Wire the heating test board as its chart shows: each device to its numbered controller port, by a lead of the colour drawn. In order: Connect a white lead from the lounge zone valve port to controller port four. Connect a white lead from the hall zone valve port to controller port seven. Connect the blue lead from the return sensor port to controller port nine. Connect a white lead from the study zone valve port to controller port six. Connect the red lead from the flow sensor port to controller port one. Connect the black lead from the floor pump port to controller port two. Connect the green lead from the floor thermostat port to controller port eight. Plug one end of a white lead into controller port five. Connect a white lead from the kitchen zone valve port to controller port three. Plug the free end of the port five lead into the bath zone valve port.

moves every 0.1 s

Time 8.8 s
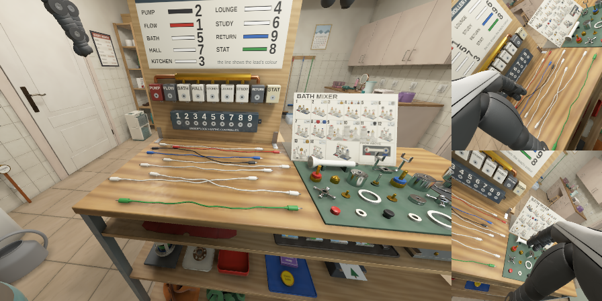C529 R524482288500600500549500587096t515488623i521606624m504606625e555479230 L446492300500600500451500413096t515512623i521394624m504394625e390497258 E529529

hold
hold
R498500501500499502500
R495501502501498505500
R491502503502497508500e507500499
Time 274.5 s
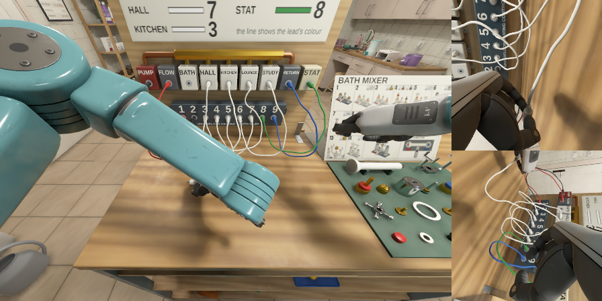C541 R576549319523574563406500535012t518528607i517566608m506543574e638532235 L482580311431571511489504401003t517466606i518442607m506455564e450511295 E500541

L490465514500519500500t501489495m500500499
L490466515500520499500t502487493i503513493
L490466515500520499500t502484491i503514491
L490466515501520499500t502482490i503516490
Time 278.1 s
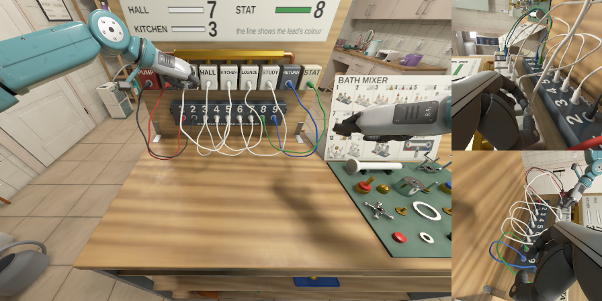C541 R576549319523574563406500535012t518528607i517566608m506543574e638532235 L472542378509573568400508505002t517466606i521442608m506454562e407521289 E500541

L500500505
L500500505
L500500504
L500500504t502489495i500511493m500501500
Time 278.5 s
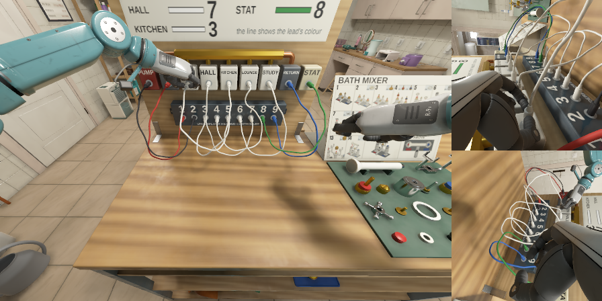C541 R576548319523574563406500535012t518528607i517566608m506543574e638532235 L472542379509572568400508505003t517466606i521442608m506454562e409522290 E500541

L500500504t502487494i500513492
Lt502485492i501515490
Lt502483490i502516489
Lt502480489i498517488
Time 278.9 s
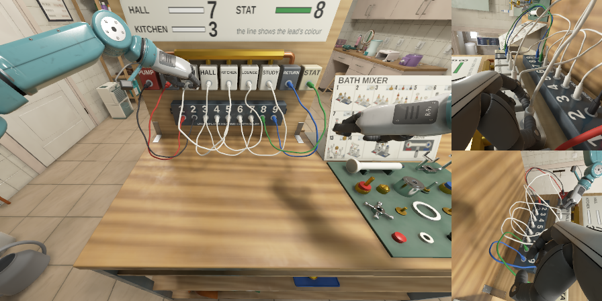C541 R576548319523574563406500535012t518528607i517566608m506543574e638532236 L472541380509572568400508505002t518466606i523443608m506455562e410522291 E500541

Lt503478487i501519486
hold
hold
hold
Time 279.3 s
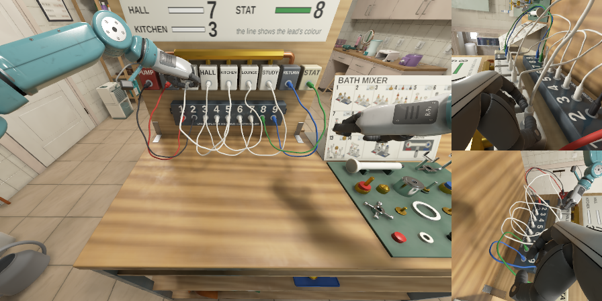C541 R576548319523574563406500535012t518528607i517566608m506543574e638532236 L472542380510572568400508505002t518466607i519442608m506455562e409522291 E500541

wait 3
L499500503
L499500505
L498501507
hold
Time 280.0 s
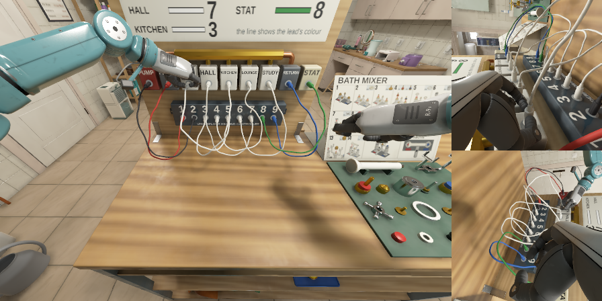C541 R576548319523574563406500535012t518528607i517566608m506543574e638532236 L473541381510572568400508505002t519466607i519442608m506455562e410522291 E500541

hold
hold
L498501507
L498501508
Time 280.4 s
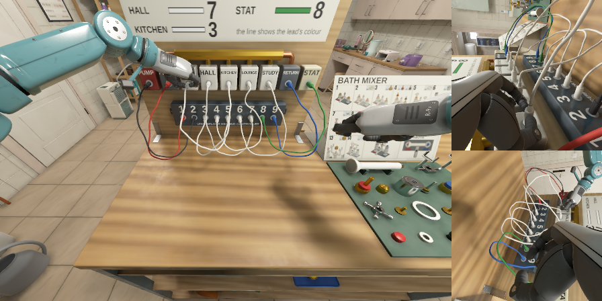C541 R576548319523574563406500535012t518528607i517566608m506543574e638532236 L473541381510572568400508506003t519466607i519442607m506455562e411522292 E500541

L497502510
L497503512
L498503510500500500500
hold
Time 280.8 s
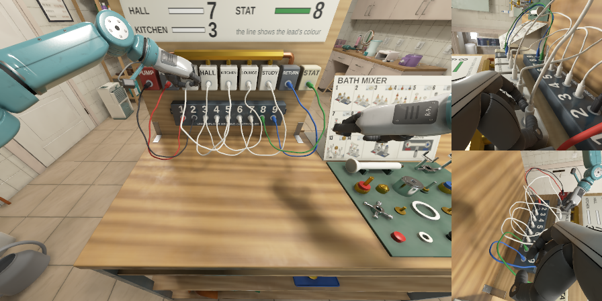C541 R576548319523574563406500535012t518528607i517566608m506543574e638532236 L473541383510572568401508506003t520466607i519442607m506455562e412523293 E500541

hold
R495502503499499500500t499501500 Lt500483490i502515491
R489504505499498500500t500503499i501497499m500500499 L497503507t500494497i501506497
R481506508500496500500t500502500i500498500m500500501 L497502506t500501500i500499500
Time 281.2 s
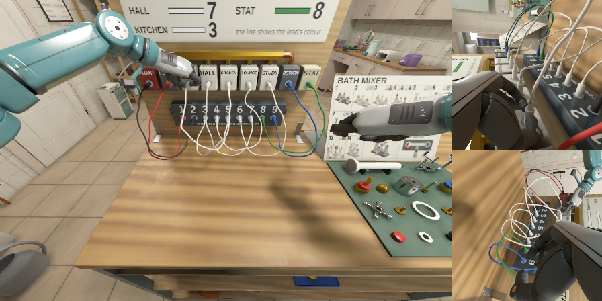C541 R574549319522574563406500534011t517528607i518566608m506543574e637531238 L473541383510572568401508506003t521467606i520442607m506455562e412523293 E500541

R474507510500495500500t500502499i500498499m500500499 L498502505
R468508510500495500500t499500500i499500500m500500501 L499502502t499503500i499498500
R466508510500494500500t500499500 L500501499500501500500t500503500i500499500
R466509510500494500500t500499500e488481526 L500499498i500499500
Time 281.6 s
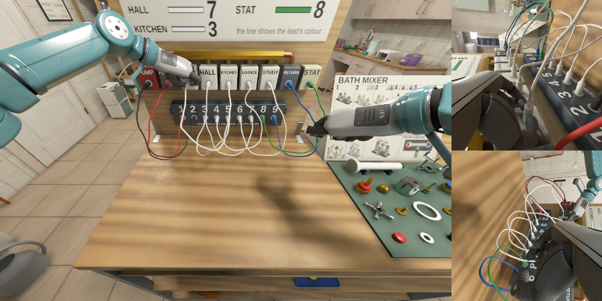C541 R562552323518574565404500527009t517530606i518564607m506543574e634524246 L472541383510572569401508506006t520469606i519440607m506455562e413523292 E500541

R467509510501494500500e486480525 L500499498t500500501
R466508510501494500500e484483527 L500497497
R465508509500493500500 L500495495t500499500
R465509510500493500500 L500493493i500499500m500500501
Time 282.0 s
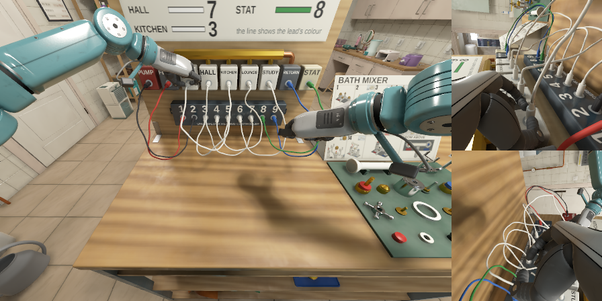C541 R549555327513574566402501519010t517529606i518564608m506543574e628517258 L472541382510572569401508506007t521469607i519440607m506455562e412522292 E500541

R466509511501493500500 L499491489500499500500t498502499i499497500m500501505
R469508509501494500500 L494490479500497500500t498504500i499495500m500500507e479487485
R475506507500495500500 L489490468500494500500t497503500i498496500m500500506
R482504505 L484490458500491500500m500500506
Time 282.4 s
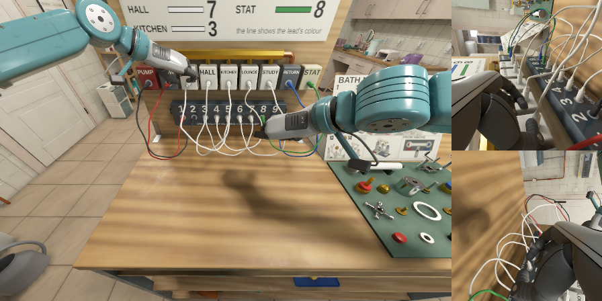C541 R534559331507574567400501510010t517529606i518564608m506543575e620514268 L470536373507572569400508502011t519472606i518435607m506456569e403518286 E500541

R487503504500498500500 L482492451499490500500m500501505
R488503504500498500500 L480494449499489500500m500501504
R489503506500497500500 L478496449499489500500e468490460
R489505514e488497511 L475502452499490501500e470497461
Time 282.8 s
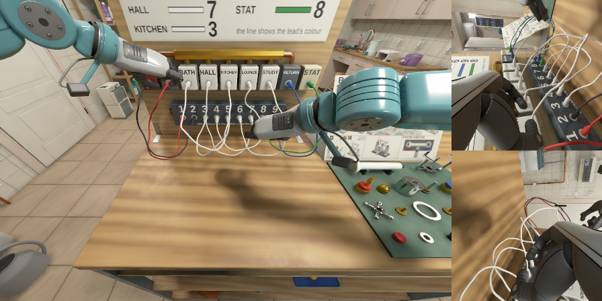C541 R529560333505574567400501506010t517529606i518564608m506543575e616514273 L461534353496572570401508486011t517472606i517434607m506457574e388513270 E500541

R490506522501498499500 L472508456498492502500e472505463
R490508530501498498500 L468515460498493502500e473514464
R491509535500498497500 L466520462498494503500e475521465
R491509537500498497500 L465523463497494503500e477525464
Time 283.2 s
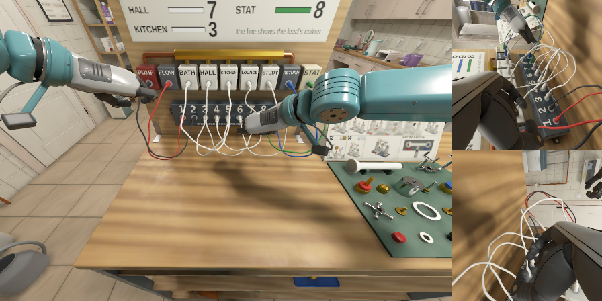C541 R525563345505574567400504504010t517529606i518564608m506543575e608513280 L448539336487572568403505475011t517472606i517434607m506457574e376518254 E500541

R490508537500498498500 L465522464497494503500e481526464
R490508535500498498500 L469519467497495503500e484525465
R489507532500498498500 L474516473498496503500
R487506528 L483511483498497502500
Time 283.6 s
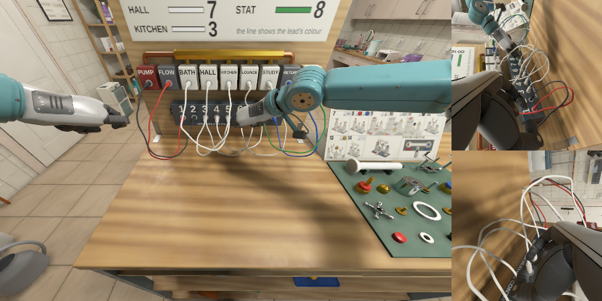C541 R520567359506574567400507500010t517529606i518564608m506543575e598515287 L435547322479573565405501468011t517472606i517434607m506457574e369529240 E500541

R485505524 L491506492
R484504521
R484503519
R484504519
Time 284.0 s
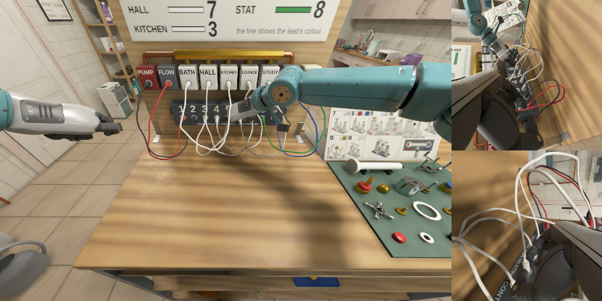C541 R514569369506574567400507500010t517529606i518564608m506543575e589519293 L432548320478574564406500467011t517472606i517434607m506457574e369531237 E500541

R484504519 L500500500
R484504518
R485503517
R489502513
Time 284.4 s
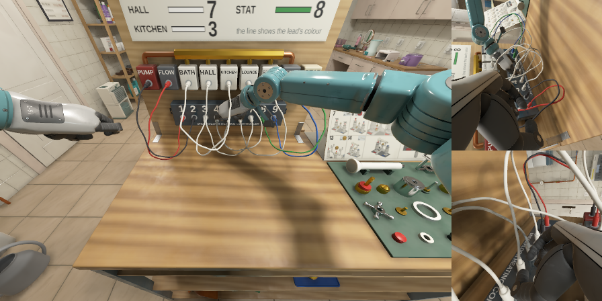C541 R507570376506574567400507500010t517529606i518564608m506543575e580524297 L432548320478574563406500467011t517472606i517434607m506457574e369531237 E500541

R493502508
R497500504
hold
R500500501
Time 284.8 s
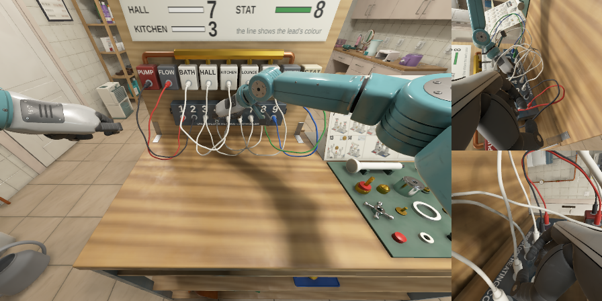C541 R505570379506574567400507500010t517529606i518564608m506543575e577525298 L432548320478574563406500467011t517472606i517434607m506457574e369531237 E500541

hold
hold
R500503501
R501506502501500500500
R501508502
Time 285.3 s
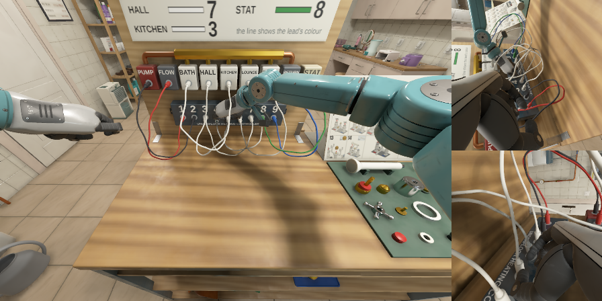C541 R505572379506573568400507500010t517529606i518564608m506543575e577526298 L432548320478574563406500467011t517472606i517434607m506457574e369531237 E500541

R501508502t500503500i500497500e499500500
R500505502t500505500i500495500e498499500
R500503501
Ri500495500
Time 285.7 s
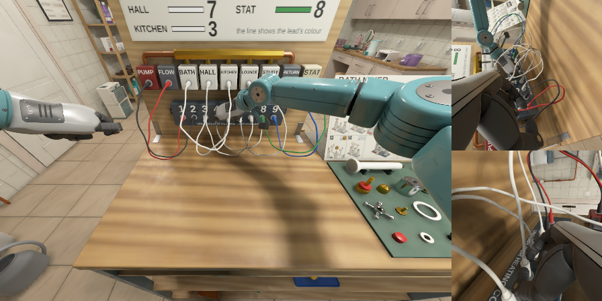C541 R506574380505573568400507500004t517533606i518561608m506543574e576526298 L432548320478574563406500467011t517472606i517434607m506457574e369531237 E500541

Rt500502500i500495500
Rt500498499i500499499
Rt501502498i501497497m500500497
R500500501t501506496i501494495
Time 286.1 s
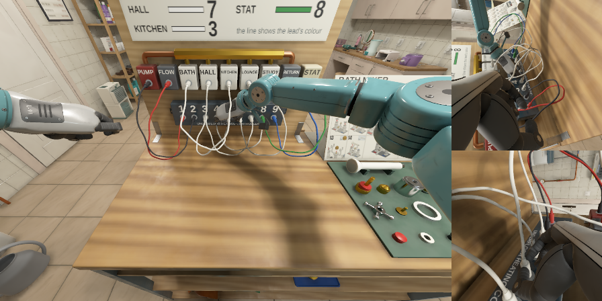C541 R506574380506573568400507500003t517533606i518559607m506543574e576527298 L432548320478574563406500467011t517472606i517434607m506457574e369531237 E500541

Rm500500497
Rt501508497i502492497m500500497
Rm500500497
Rm500500497
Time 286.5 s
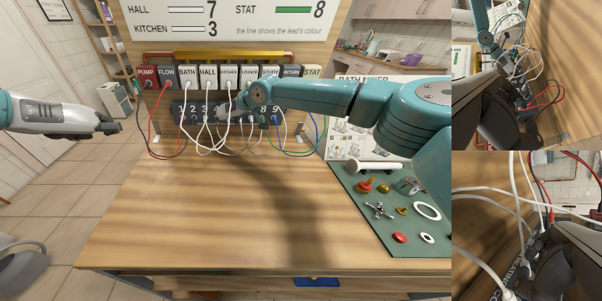C541 R506574380506573568400507500002t518534606i519558608m506543570e576527298 L432548320478574563406500467011t517472606i517434607m506457574e369531237 E500541

Rm500500497
hold
Ri500492496m500500497
hold
Rm500500497
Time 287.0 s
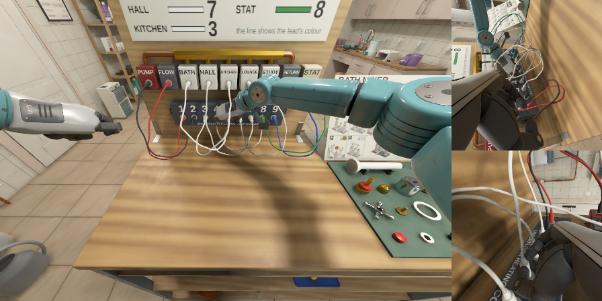C541 R506574380506573568400507500002t518534606i518558608m506543566e576527298 L432548320478574563406500467011t517472606i517434607m506457574e369531237 E500541

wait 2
Rt502513493i503487492m500501499
Rt502520488i504481487
R501500503t502521487
R502501505t503522487i505480486
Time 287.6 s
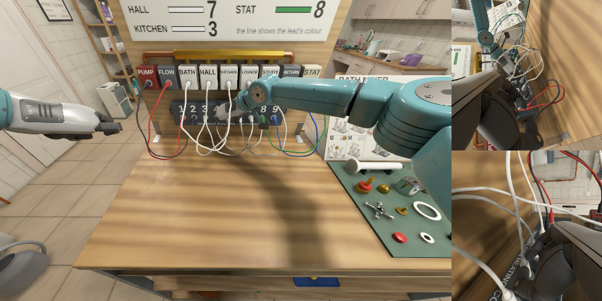C541 R506574380505573568400507500002t518534606i519558608m506544563e576527299 L432548320478574563406500467011t517472606i517434607m506457574e369531237 E500541

R502501505
hold
hold
hold
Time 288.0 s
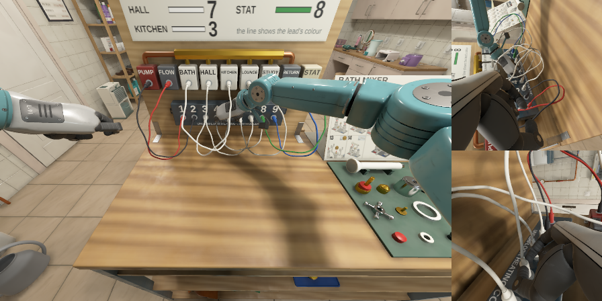C541 R506574380505573568400507500002t519534607i518558608m506544563e576527299 L432548320478574564406500467011t517472606i517434607m506457574e369531238 E500541

R502500505
R503500507
R503500508
R503501508
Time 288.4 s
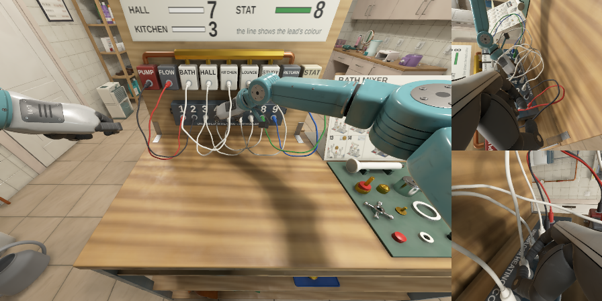C541 R506574381505573568400507500002t520534607i518558608m506544563e575528299 L432548320478574564406500467011t517472606i517434607m506457574e369531238 E500541

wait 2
Rt499517490i503484491
Rt500506497i501494497
Rt500499500i500501500
Rt500498500
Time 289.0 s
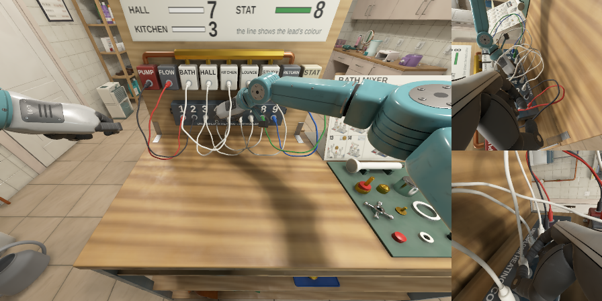C541 R506573382505573568400507500002t520534606i518559607m506544563e575528299 L433548320478574564406500467011t517472606i517434607m506457574e369531238 E500541

Rt500497501i500502500
Ri500501500
Rt500498500
R501502499t500498500
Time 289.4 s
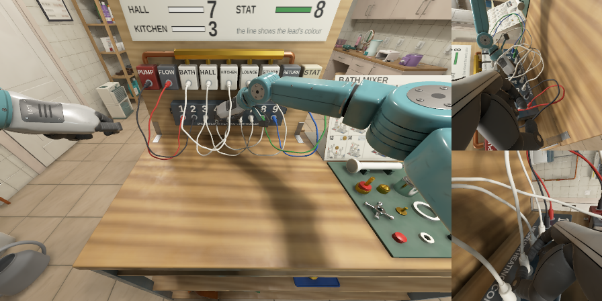C541 R506573382506573568400507501005t520533606i518561608m506544563e575528299 L432548320478574563406500467011t517472606i517434607m506457574e369531237 E500541

hold
R501501498t501497501
R500501498
R500501498
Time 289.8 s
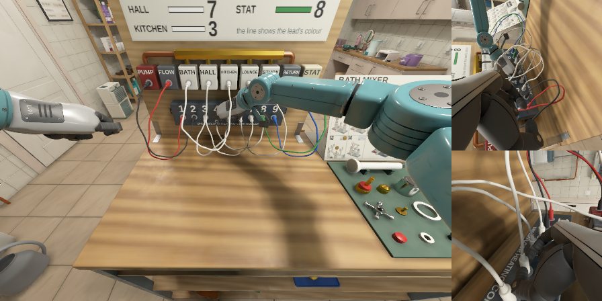C541 R506573382506573568400508501006t520532606i518561608m506544563e575528299 L433548320478574563406500467011t517472606i517434607m506457574e369531237 E500541

R499501498
R500499497
R500497495t502498501
R501493493
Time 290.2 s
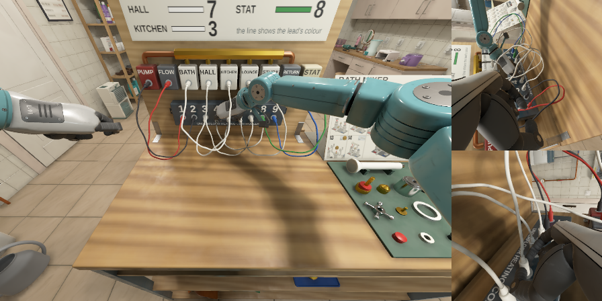C541 R506573380506573568400508500008t521530607i518561608m506544563e576527298 L432548320478574563406500467011t517472606i517434607m506457574e369531237 E500541

R502490490t501500500
R507489485t498502499i500501500m500499505
R512492481t497503499m500499507
R518494478m500499507
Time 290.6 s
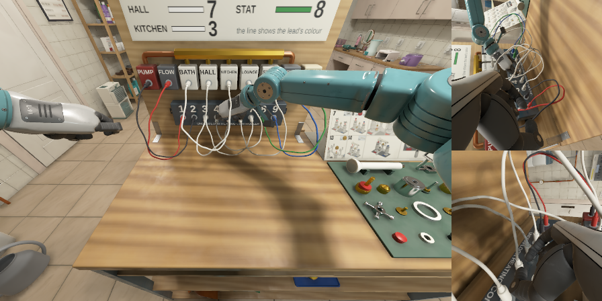C541 R509569375506573568400507500007t520531607i518561608m506543567e582522296 L432548320478574563406500467011t517472606i517434607m506457574e369531237 E500541

R521495476t498501500m500500506e528485487
R522495475m500500504e528485485
R521495474t499497500i499503500
R521494470499501501500t499496500i499504500m500500502
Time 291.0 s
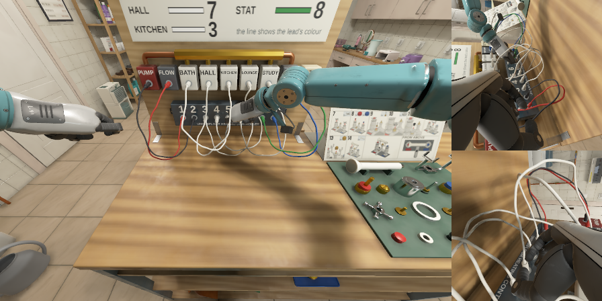C541 R517567365505573568400507500006t518531606i518562608m506543573e594517290 L432549320478574564406500467011t517472606i517434607m506457574e369531237 E500541

R521493464499503502500
R521490457500504502500
R521489452500506503500e533490471
R523489453500508503500
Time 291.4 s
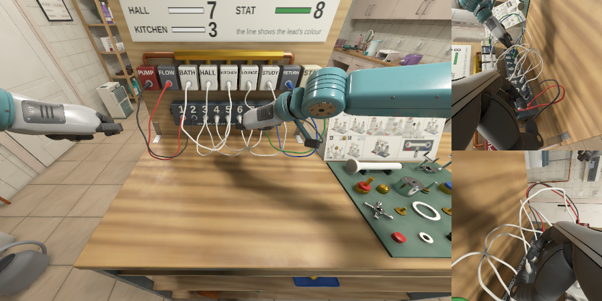C541 R526563347507573568400503506011t517528606i517566608m506543574e608513280 L432549320478574563406500467011t517472606i517434607m506457574e369531237 E500541

R527489458500510503500
R534490467500513502500
R540492476500517501500
R543493484500519500500
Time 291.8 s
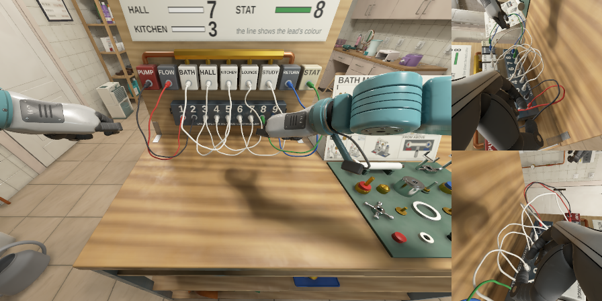C541 R540559333516573567403500524011t517528606i517566608m506543574e621514267 L432548320478574564406500467011t517472606i517434607m506457574e369531237 E500541

R542493488500518499500e519505474
R533494492500514499500e512501480
R522497495500509499500
R511499498500505499500
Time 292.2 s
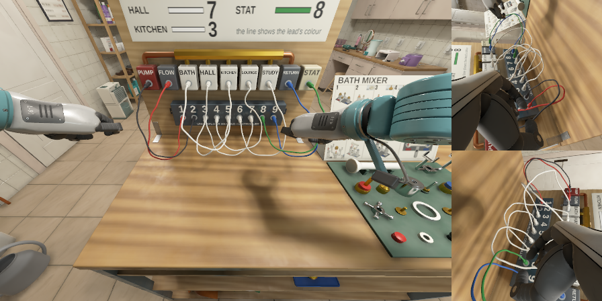C541 R554557329529572563410500543011t517528606i517566608m506543574e627516258 L432549320478574564406500467011t517472606i517434607m506457574e369531237 E500541

hold
hold
hold
hold
